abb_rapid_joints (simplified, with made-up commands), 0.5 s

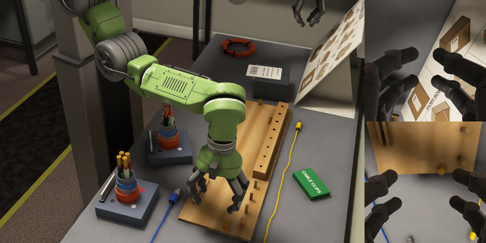R joints 9 -6 37 68 40 -121 20, 485 -270 899, 0 -3 -100, 98 21 0, 60, tips 19 -38 147, 18 38 147, -18 38 147, -18 -38 146. L joints 54 38 -27 103 118 150 -81, 354 574 978, 0 0 -100, 82 58 0, 15, tips 18 16 147, 18 -15 147, -18 -15 147, -18 15 147. Torso joints 847. Base. Camera 794 -866 1626, -45 66 -61, 83 56 0
T_ROB_R: MoveAbsJ [9.4,-6.0,37.0,67.6,40.1,-121.4,20.1], v10, fine, tool0;
T_ROB_R: g_MoveTo 60.0;
T_ROB_R: Set_thumb [18.7,-38.1,146.6];
T_ROB_R: Set_index [18.4,38.0,146.6];
T_ROB_R: Set_middle [-18.4,37.7,146.8];
T_ROB_R: Set_ring [-18.4,-37.8,146.5];
T_ROB_L: MoveAbsJ [54.1,38.0,-27.4,102.8,118.0,150.1,-80.8], v10, fine, tool0;
T_ROB_L: g_MoveTo 15.0;
T_ROB_L: Set_thumb [18.4,15.5,146.6];
T_ROB_L: Set_index [18.4,-15.4,146.8];
T_ROB_L: Set_middle [-18.4,-15.4,146.8];
T_ROB_L: Set_ring [-18.4,15.4,146.8];
Set_torso [846.9];
Set_base [0.0,0.0,0.0];

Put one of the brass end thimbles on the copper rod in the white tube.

T_ROB_R: MoveAbsJ [11.5,2.3,31.5,58.7,36.4,-112.7,27.6], v100, fine, tool0;
T_ROB_R: g_MoveTo 60.3;
T_ROB_R: Set_thumb [18.7,-38.2,146.6];
T_ROB_R: Set_index [18.4,38.3,146.7];
T_ROB_R: Set_ring [-18.4,-38.6,146.5];
T_ROB_L: MoveAbsJ [54.1,38.0,-27.4,102.8,118.0,150.2,-80.9], v10, fine, tool0;
T_ROB_L: g_MoveTo 15.2;
T_ROB_L: Set_thumb [18.4,16.2,145.9];
T_ROB_L: Set_index [18.4,-15.7,146.9];
T_ROB_L: Set_middle [-18.4,-15.7,146.9];
T_ROB_L: Set_ring [-18.4,15.7,146.9];
Set_base [-0.1,-0.1,0.0];
